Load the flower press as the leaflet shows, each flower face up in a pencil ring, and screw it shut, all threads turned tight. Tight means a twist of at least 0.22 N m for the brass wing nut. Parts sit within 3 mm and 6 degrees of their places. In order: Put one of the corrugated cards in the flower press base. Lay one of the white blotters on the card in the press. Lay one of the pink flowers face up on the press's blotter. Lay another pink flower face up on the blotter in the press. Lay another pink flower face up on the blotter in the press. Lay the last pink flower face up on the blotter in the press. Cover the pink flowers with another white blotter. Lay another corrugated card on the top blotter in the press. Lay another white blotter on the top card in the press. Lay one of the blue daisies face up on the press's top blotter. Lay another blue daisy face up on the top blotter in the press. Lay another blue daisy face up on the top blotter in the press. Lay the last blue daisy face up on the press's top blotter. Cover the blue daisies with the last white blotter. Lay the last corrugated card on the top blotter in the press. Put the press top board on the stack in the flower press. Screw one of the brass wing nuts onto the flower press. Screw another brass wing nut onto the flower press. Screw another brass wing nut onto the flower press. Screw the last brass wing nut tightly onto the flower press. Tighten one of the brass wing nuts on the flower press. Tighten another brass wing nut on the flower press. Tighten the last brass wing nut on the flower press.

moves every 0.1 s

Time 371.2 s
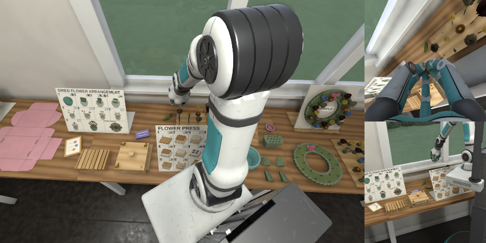C555 R488659396486589544485542411008t500491647i514496647m509513646r495510648l492499647e518533297

R436501479497488503500
R437505476495488503500
R439509472494489503500
R443515467493490502500
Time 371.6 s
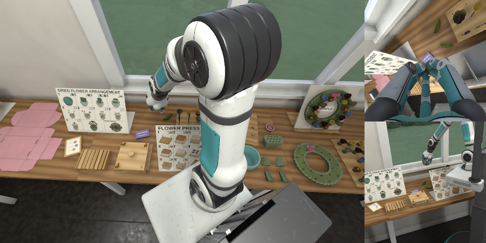C555 R464661387477590537498538407008t500491647i514496647m509513646r495510648l492499647e512534299

R448520464492490501500
R455528461491490499500
R464536459490490497500
R475543458490491494500
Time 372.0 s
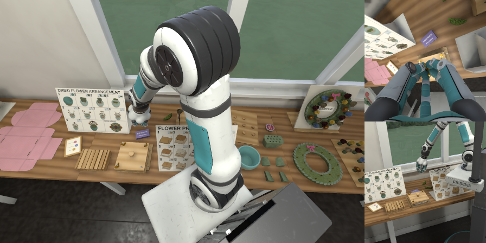C555 R441674368475594521514525404008t500491647i514496647m509513646r495510648l492499647e502537305

R486548457490490492500
R497550457491488491500
R505549457493486490500
R510543456495483490500
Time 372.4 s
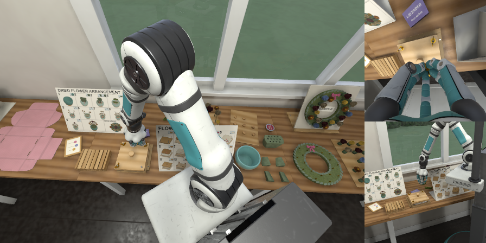C555 R439695349486599506533510406008t500491647i514496647m509513646r495510648l492499647e487545312

R510536457496481491500
R508526460498479492500
R505518464500478494500
R502511470500480496500
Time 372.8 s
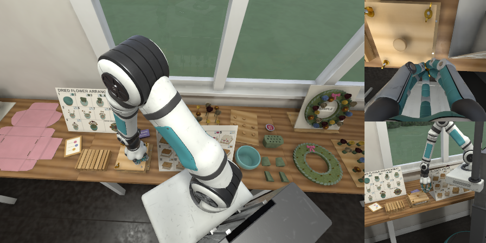C555 R442708332498600501561502421008t500491647i514496647m509513646r495510648l492499647e477551311

R500506476500484498500
R500502487500491499500i488506492
hold
hold
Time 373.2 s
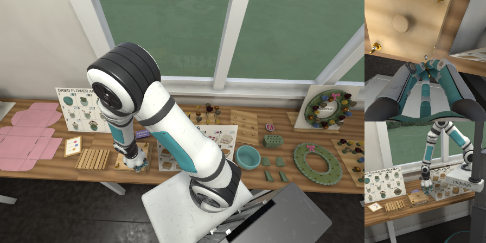C555 R442709326501600501572500431008t500492647i514496646m509513646r495510648l492499647e474551308

Ri488506493
hold
hold
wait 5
R503499499m493487492
